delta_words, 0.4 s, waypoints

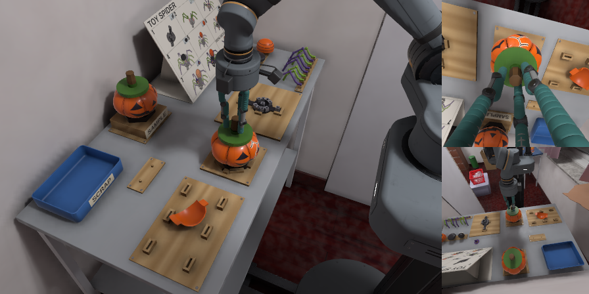R 37 612 672, 0 100 0, 50 0 -87, 33. Base. Camera 757, 0 72 69, 100 0 0

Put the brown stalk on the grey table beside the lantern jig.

R up 1 near 1 cw 49 close 33 B499500500
